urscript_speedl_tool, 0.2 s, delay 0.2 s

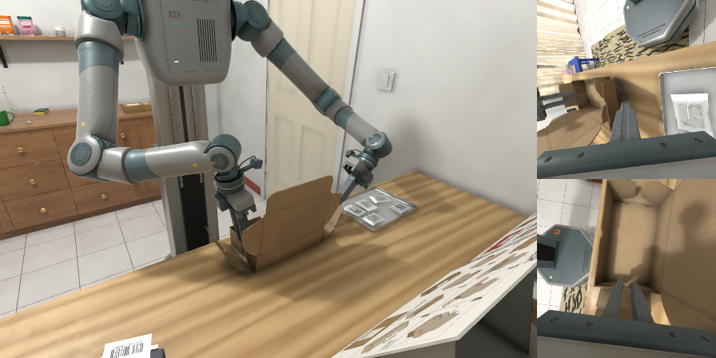R -55 500 639, 15 98 9, 55 -1 -84, 18. L 228 512 829, -58 70 -40, 58 71 40, 0. Base. Camera 567, 1 45 89, 100 -2 0

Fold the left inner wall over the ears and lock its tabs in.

speedl(in_tool([0.000, 0.000, 0.000, 0.00, 0.00, 0.00]), a=5) # right
rq_move(216) # right
speedl(in_tool([0.003, -0.045, 0.045, 0.00, 0.00, 0.00]), a=5) # left
rq_move(255) # left
set_base([0.000, 0.000, 0.00])
